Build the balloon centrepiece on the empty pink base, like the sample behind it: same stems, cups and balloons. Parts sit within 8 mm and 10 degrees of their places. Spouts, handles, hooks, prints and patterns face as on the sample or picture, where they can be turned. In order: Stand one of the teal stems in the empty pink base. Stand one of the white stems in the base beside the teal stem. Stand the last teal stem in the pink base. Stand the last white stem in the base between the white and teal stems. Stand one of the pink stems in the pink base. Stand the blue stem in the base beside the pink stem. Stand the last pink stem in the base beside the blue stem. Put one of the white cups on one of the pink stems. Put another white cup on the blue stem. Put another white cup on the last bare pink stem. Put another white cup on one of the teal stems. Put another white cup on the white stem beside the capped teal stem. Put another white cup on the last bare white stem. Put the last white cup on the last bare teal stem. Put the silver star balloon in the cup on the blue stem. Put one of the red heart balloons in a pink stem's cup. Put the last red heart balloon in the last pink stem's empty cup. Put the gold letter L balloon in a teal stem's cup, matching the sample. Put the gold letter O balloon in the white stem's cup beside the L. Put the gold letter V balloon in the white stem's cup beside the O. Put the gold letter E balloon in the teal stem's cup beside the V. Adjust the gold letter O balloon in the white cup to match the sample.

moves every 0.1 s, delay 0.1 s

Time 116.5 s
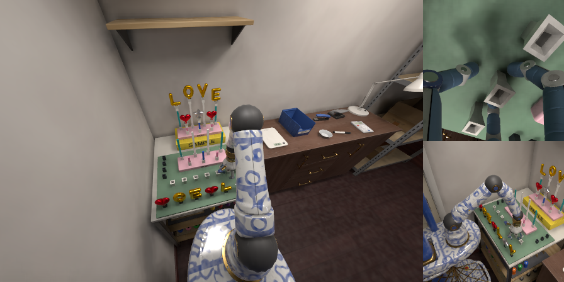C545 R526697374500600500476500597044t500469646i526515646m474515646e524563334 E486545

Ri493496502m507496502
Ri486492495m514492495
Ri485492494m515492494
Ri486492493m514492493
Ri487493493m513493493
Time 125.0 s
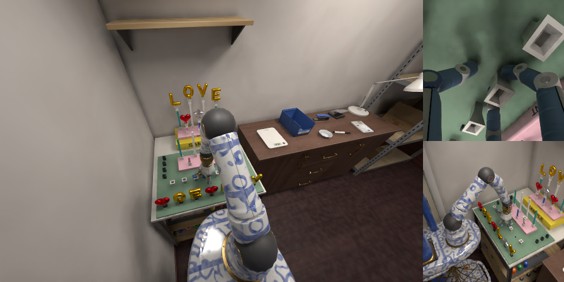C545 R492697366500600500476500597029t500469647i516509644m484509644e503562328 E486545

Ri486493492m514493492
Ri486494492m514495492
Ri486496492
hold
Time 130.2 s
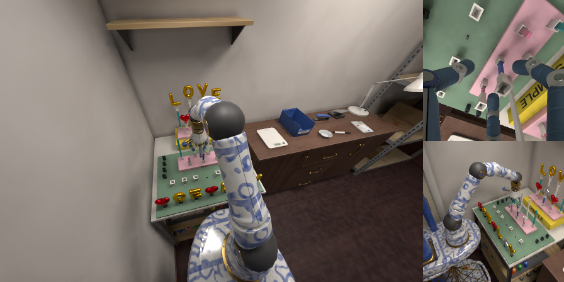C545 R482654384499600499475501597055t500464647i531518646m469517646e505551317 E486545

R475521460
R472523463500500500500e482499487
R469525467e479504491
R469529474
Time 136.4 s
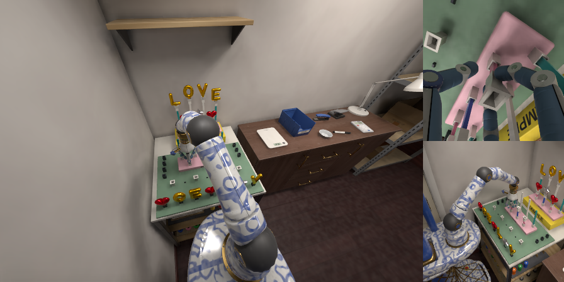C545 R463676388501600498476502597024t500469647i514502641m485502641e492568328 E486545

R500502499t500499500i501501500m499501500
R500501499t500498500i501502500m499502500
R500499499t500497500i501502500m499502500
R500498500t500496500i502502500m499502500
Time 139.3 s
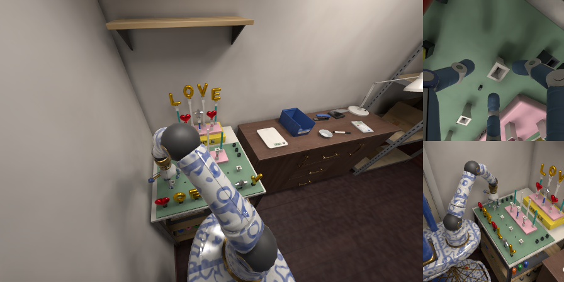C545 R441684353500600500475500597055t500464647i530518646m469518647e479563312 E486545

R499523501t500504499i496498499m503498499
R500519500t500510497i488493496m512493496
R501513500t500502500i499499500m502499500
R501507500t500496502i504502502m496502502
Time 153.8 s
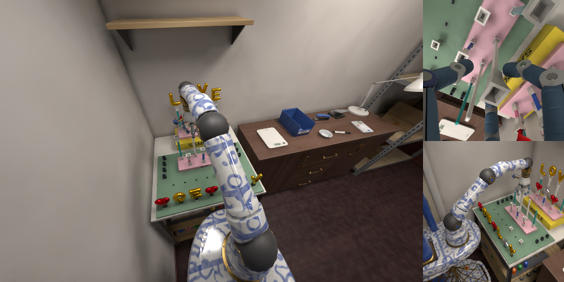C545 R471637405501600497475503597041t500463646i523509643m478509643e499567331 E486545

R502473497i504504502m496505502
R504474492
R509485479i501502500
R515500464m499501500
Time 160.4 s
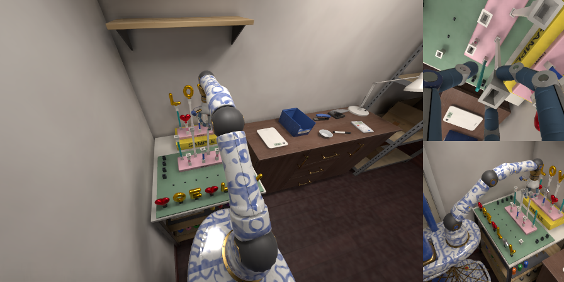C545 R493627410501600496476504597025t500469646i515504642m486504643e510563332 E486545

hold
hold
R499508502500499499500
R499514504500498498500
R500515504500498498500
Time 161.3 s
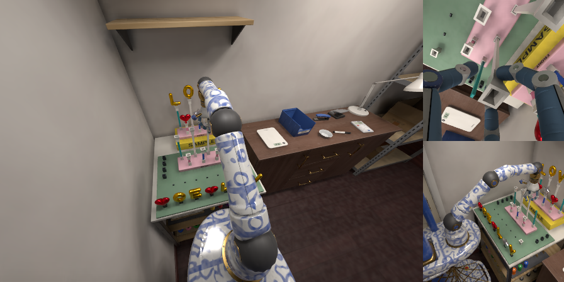C545 R493634411503600496474505596025t500469646i515504642m486504643e508566334 E486545

R499513500500501499500
R499510500
R499506500500501500500
hold
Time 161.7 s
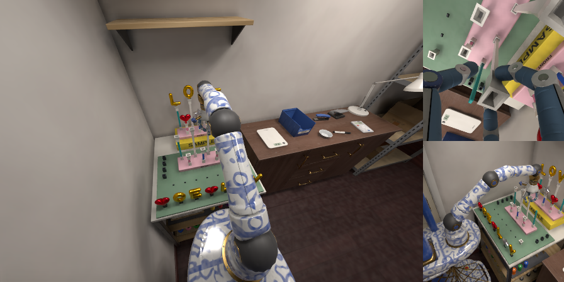C545 R493638411504600497475504597024t500469646i515502641m486502641e508566334 E486545

hold
R500503500i491498496m509498496
R500502500i496500499m504500499
R500502500i500501500m500501500
R500501500t500498500i501502500m499502500
R500500500t500497500i501502500m499502500
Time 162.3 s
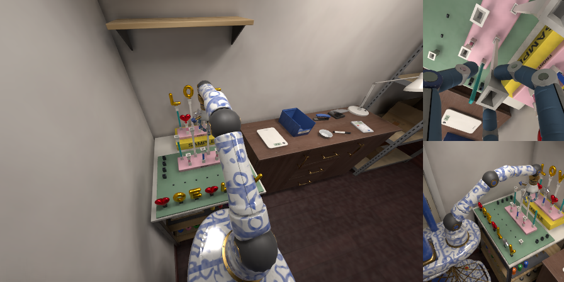C545 R493638411504600497476504597025t500469646i516501640m485501641e508566333 E486545

R500498500t500497500i502502500m499502500
R500495500t500494500i507506502m493506502
R500490500i512511504m487512504
R500482500t500498500i511512505m488512504
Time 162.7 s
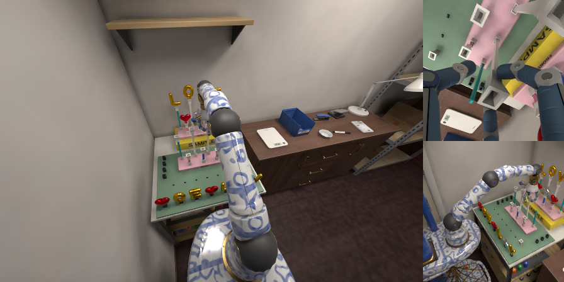C545 R493638411504600497476504597032t500465647i519504641m482504642e508566333 E486545

R501475499t500501500i508509504
R501470498i504506502m496505502
R503470494i502503501
R510481479m498502501
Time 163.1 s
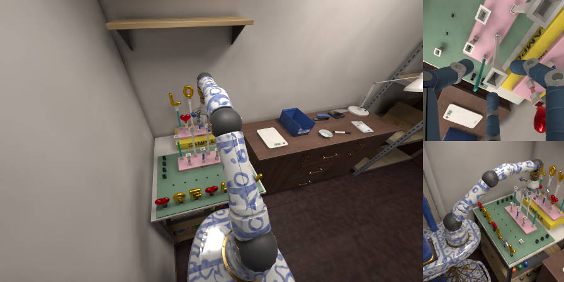C545 R493629411504600497476504597052t500463647i529515646m471515645e509565333 E486545

R518496464500500501500
R524511459e510461460
R528523462500500501500
R529531468
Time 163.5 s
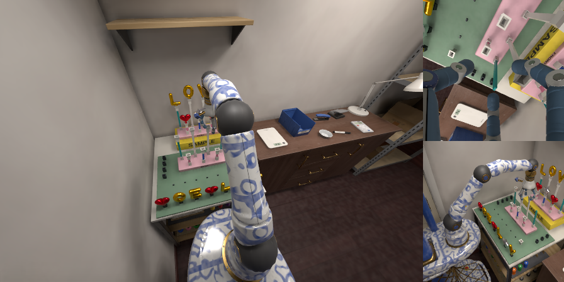C545 R500625398503600498476503597055t500464647i531517646m469518647e512551320 E486545

R531535473500500500500
R531537478
R532539482500500500500
R532541486500500501500
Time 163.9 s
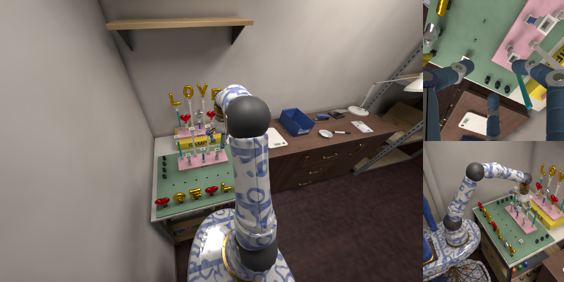C545 R513640386502600499475502597055t500464647i531517646m469518647e517545312 E486545

R532542489
R532543491501500500500
R531543493
R531543495
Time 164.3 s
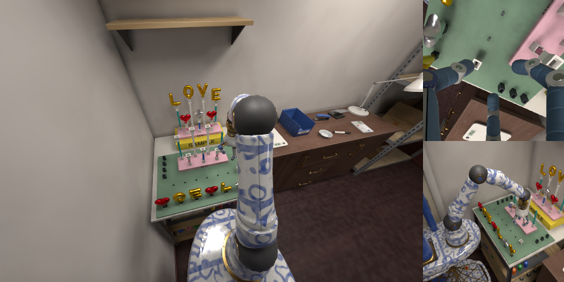C545 R525656381501600499475502597055t500464647i531517646m469518647e522547316 E486545

R530542497
R526538498501500501500
R520533498
R513524498
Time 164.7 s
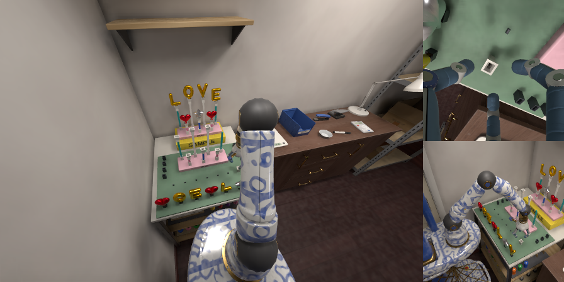C545 R540677379500600499475501597055t500464647i531517646m469518647e528553325 E486545

R506516499
R502507499
hold
hold
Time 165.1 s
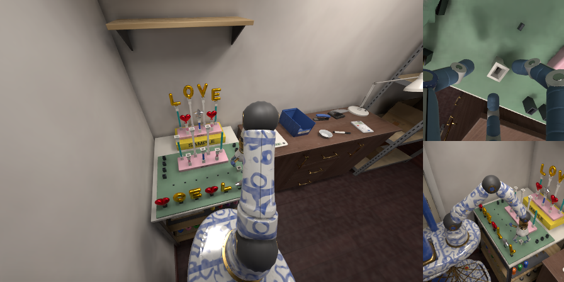C545 R543684378500600500475500597055t500464647i531517646m469518647e531557329 E486545

R500509500500501500500t500505500i496498500m504498500
R500518500
R500523500t500502499m503498499
R500523500t500509497i488493496m513493496
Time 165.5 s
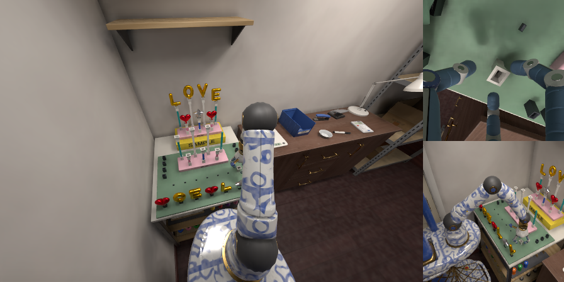C545 R543688378500600500476500597049t500467647i528516646m471516647e531560331 E486545

R500519500t500503499i497498499m504498499
R500513500t500508498i491495497m509495497
R500506500t500496502i506503502m494503502
R500502500
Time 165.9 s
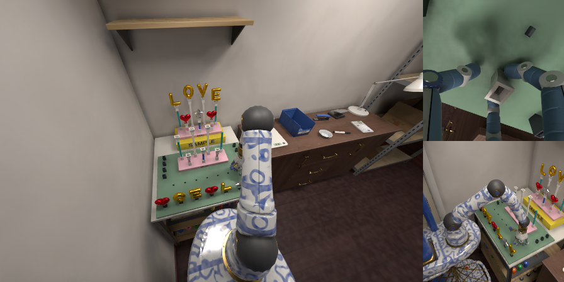C545 R543696378500600500476500597035t500473645i521512644m479512645e532565335 E486545

hold
Ri503502501
Ri492496501m508496501
Ri490495499m510495499
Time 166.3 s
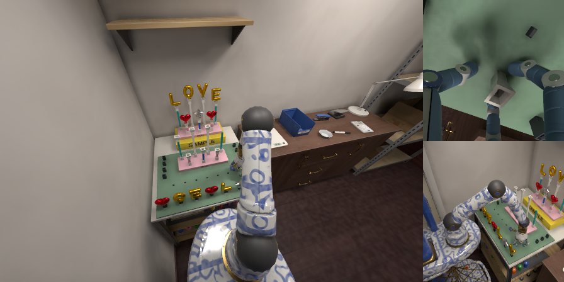C545 R543697378500600500476500597045t500469647i527515646m473515646e532565336 E486545

Ri485492494m515492494
Ri486492493m514492493
Ri486492492m514492492
Ri486493492m514493492
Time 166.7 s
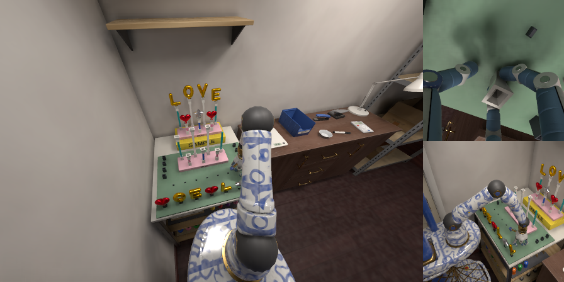C545 R543697378500600500476500597028t500469647i515508644m485508644e532565336 E486545

Ri486495492m514494492
Rm514496492
Rm514496493
hold
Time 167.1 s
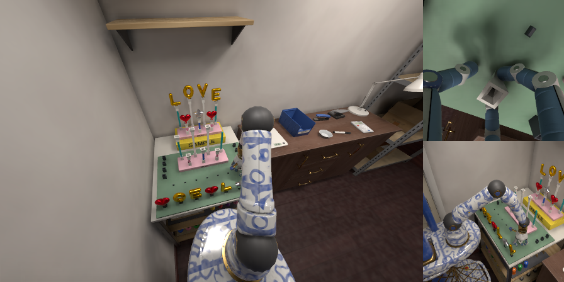C545 R543697378500600500476500597026t500469647i515506643m485506643e532565336 E486545

hold
R500491499
R500482499
R496473502
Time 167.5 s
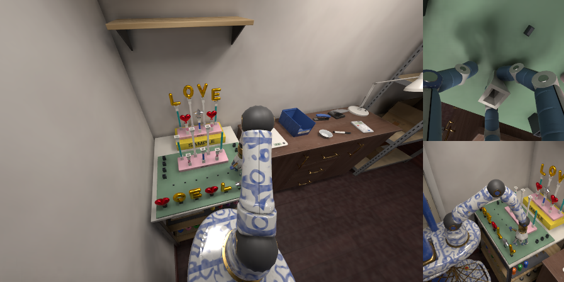C545 R543695378500600500476500597025t500469647i515504642m485505642e532564335 E486545

R492465506
R486459512499500500500
R482457516
R480457520499500500500
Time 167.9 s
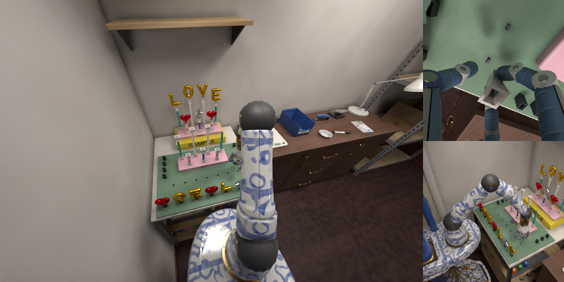C545 R539679382500600500476500597025t500469647i515504642m485504642e529557329 E486545

R480458523
R480459525499500500500
R480460527499500500500
R480462529499500500500
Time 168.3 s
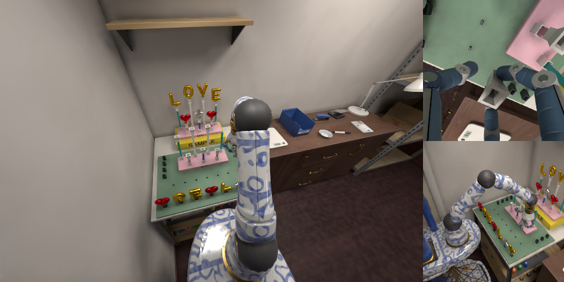C545 R530660392500600498476502597025t500469647i515504642m485504642e524553325 E486545

R480463530499500500500
R480465532499499500500
R481467532
R483472529499500500500
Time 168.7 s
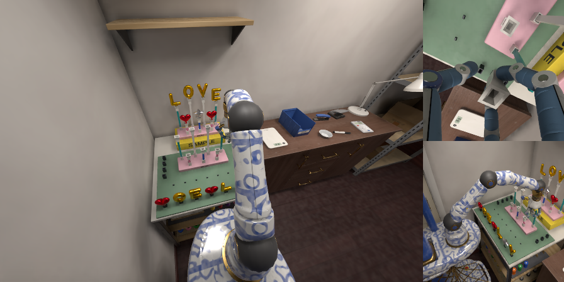C545 R521644405500600497475503597025t500469647i515504642m485504642e521557328 E486545

R486479525
R490491518
R494500511
R497503505
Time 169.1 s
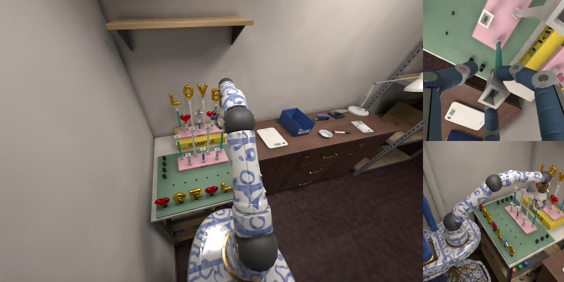C545 R516637415501600496476504597025t500469647i515504642m485504642e519566335 E486545

hold
hold
hold
R501507501501501499500
R501514501501502498500
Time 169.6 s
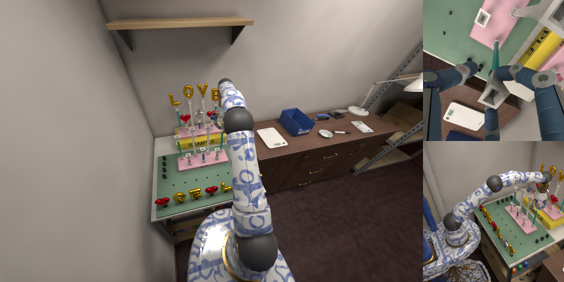C545 R515638415500600496476504597025t500469647i515504642m485504642e518567337 E486545

R500515501501502498500
R500513500
R500512500
R500512500500499500500
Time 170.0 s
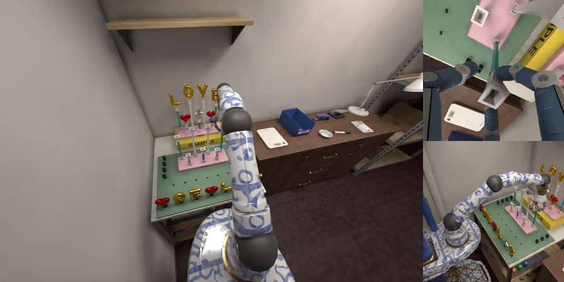C545 R516644416503600497478503597025t500469647i515504642m485504642e517568337 E486545

R500512501500498500500
R500513501500498500500
hold
hold
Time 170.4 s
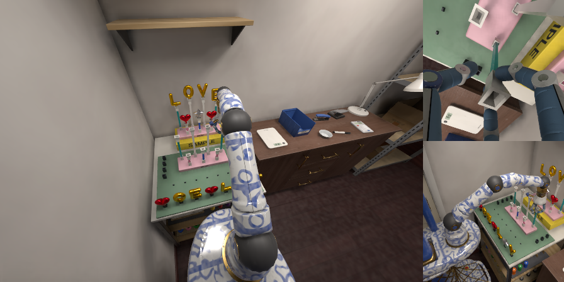C545 R515648416503600498476503597024t500469647i514503641m485503641e517569338 E486545

R500504500
hold
hold
R500505500
R500506500
hold
R500506500
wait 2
R500505499i493500498m507500498
R500503499i499500500m501500500
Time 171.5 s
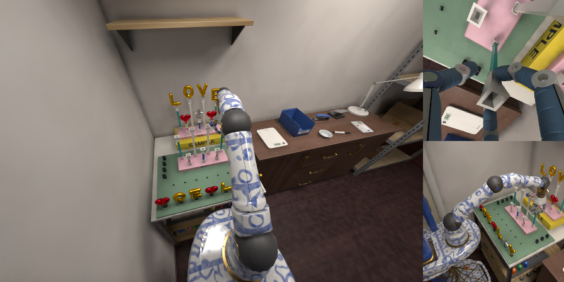C545 R515649417503600498476502597024t500469647i514502640m485501641e517569338 E486545

Rt500499500i501501500m499501500
R500501500t500498500
R500499500t500497500i501502500m499502500
R500497500t500496500i502502500m498502500
R500496500t500492500i513511503m487511503
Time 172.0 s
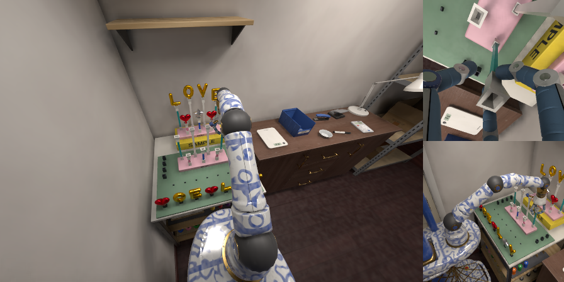C545 R515649416503600498476503597028t500467647i517503641m483502641e517569338 E486545

R500494500t500489500i518515505m482515505
R500486500t500492500i516514505m484514504
R500478499t500498500i510509503m490509502
R501474499500499500500i505505501m495505501
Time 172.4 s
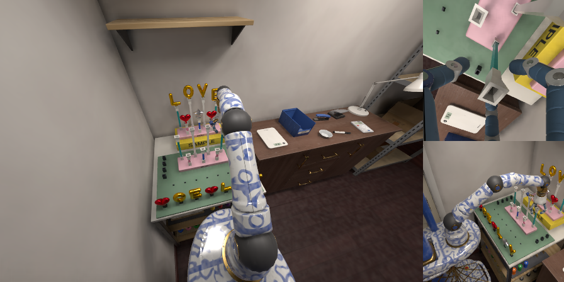C545 R515645416503600498476503597060t500457647i532516645m468516646e517568337 E486545

R502475497500497500500
R505485486501492500500
R510497472501487500500m500501500
R514506460501485500500m500501500
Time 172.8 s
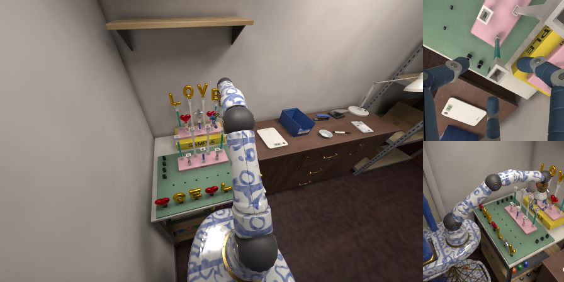C545 R516636414503600499470502595068t500457647i536521646m463520647e518563333 E486545

R516513454501485500500
R517516452501485500500
R517517452501484500500
R518519452501484500500
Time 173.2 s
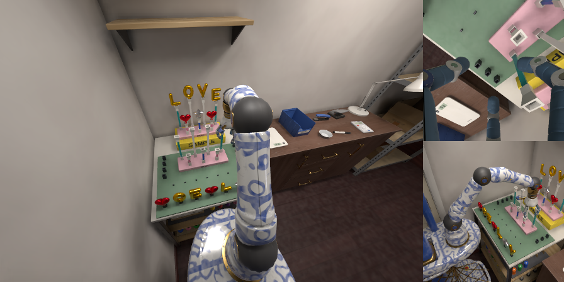C545 R523641395503600502449500586069t500457647i537521646m464521647e522548318 E486545

R518519452501483500500
R518519454501482500500
R517520455501482500500
R517520458501482500500
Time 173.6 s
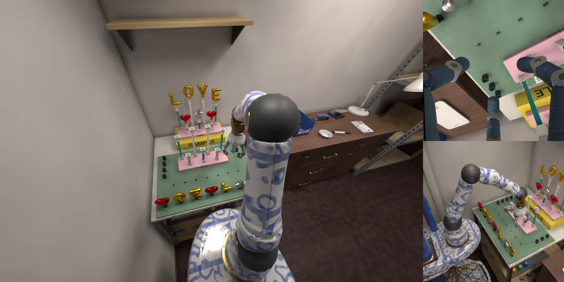C545 R531649375501600506429497570069t500457647i537521646m464521647e527540304 E486545

R516519461501482500500
R515520464501482500500
R514521467501482500500
R512524474501484500500
